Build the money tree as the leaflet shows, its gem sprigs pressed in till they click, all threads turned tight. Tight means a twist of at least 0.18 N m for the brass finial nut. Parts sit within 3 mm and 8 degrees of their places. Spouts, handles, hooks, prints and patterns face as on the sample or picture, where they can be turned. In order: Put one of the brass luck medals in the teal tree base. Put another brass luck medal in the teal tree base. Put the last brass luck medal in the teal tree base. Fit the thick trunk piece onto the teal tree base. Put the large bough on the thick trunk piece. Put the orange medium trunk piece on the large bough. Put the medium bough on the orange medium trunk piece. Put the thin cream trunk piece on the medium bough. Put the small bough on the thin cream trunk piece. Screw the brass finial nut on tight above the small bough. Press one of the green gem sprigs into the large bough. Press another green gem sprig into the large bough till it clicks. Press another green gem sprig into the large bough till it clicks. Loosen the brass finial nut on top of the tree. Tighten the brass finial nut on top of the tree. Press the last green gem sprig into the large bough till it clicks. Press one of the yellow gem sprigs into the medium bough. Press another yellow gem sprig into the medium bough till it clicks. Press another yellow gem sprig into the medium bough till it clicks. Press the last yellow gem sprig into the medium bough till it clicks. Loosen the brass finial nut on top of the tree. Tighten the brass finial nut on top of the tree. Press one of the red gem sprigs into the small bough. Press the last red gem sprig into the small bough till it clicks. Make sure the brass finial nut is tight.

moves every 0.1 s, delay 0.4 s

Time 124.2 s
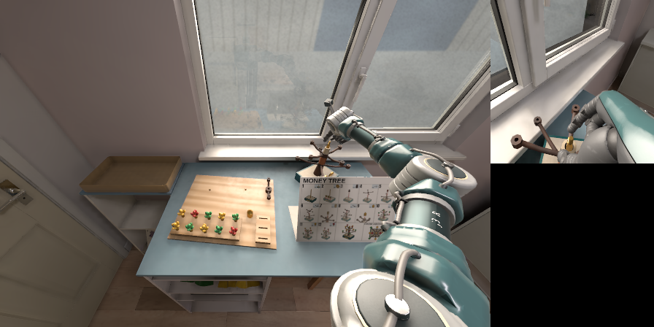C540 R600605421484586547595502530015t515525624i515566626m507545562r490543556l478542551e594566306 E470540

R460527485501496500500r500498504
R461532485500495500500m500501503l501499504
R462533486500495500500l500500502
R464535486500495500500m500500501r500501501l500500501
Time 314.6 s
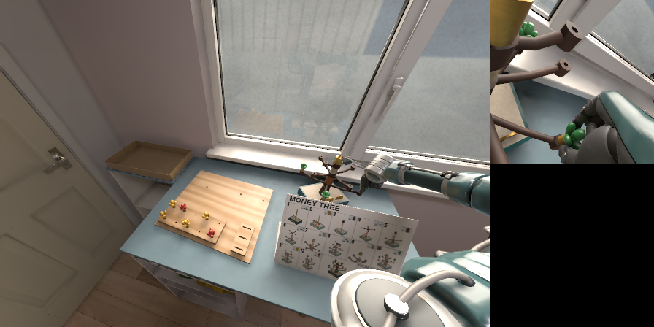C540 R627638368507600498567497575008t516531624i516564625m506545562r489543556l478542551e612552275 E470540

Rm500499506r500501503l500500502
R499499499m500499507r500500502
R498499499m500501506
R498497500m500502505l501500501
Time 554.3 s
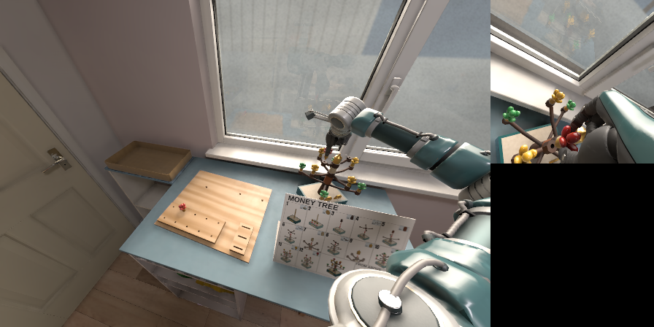C540 R582597383502600500552499585011t515529624i515565625m507545563r490543556l478542551e608554288 E470540

hold
hold
hold
hold
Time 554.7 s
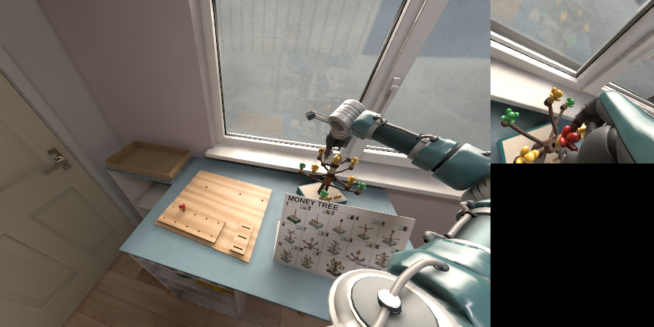C540 R582599382499600502558499581011t515529624i515565625m507545563r490543556l478542551e608554287 E470540

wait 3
R499500498
R499501498
R499502498
R500503498
hold
hold
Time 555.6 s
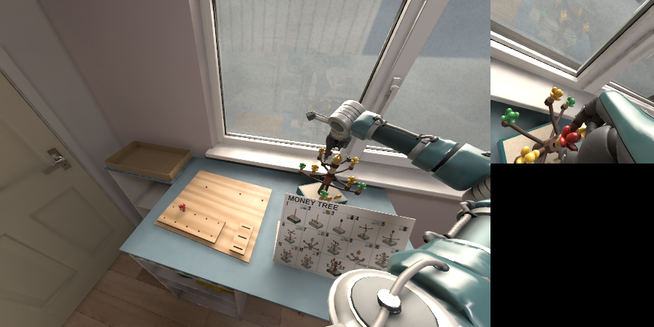C540 R582599382499600502558499581011t515529624i515565625m507545563r490543556l478542551e608554287 E470540

hold
R499501498
R499503498
R499503498
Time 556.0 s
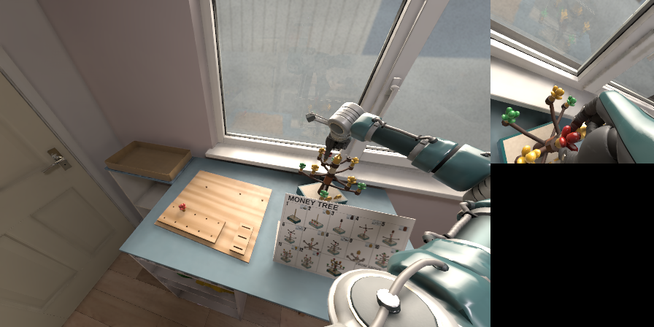C540 R582601382499600502558499581011t515529624i515565625m507545563r490543556l478542551e608553287 E470540

R499502498
R499501498
hold
hold
Rt501505499i500495499
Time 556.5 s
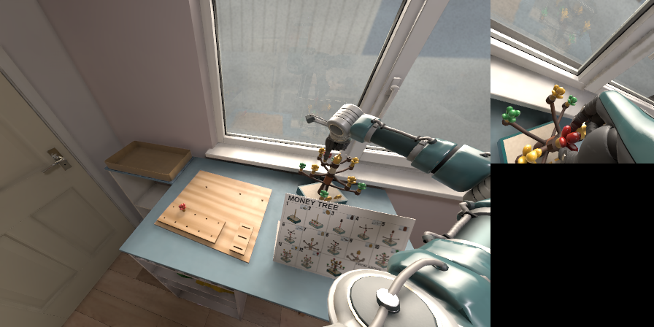C540 R582602382499600502558499581011t515529624i515565625m507545563r490543556l478542551e608553287 E470540

Rt500502500i500498500
Rt500499500i500501500
Rt500499500
Rt500498500i500502500
Rt500497500i500502500
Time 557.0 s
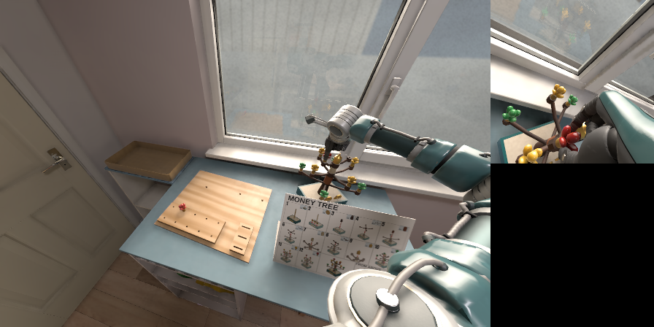C540 R582602382499600502558499581011t515529624i515565625m507545563r490543556l478542551e608553287 E470540

Rt500496500i500504500
hold
hold
Rt500499500m500499505r500499502l501498502
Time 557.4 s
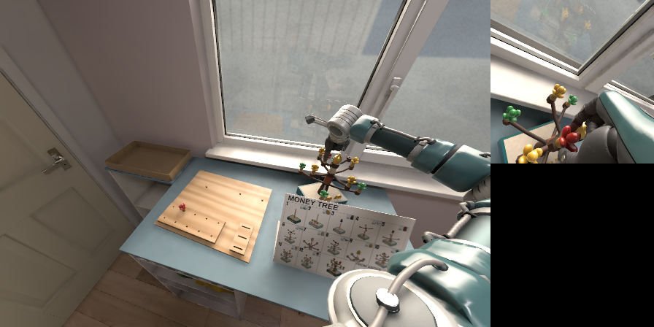C540 R582602382499600502558499581014t515527624i515567625m507545563r490543556l478542551e608553287 E470540

Rm500498507r500498506l500499503
R499498499m500498508r500499504l501498506
R499497499t500499500m500500506r500499503
R499495499500500499500m500501504r500500502l500500503
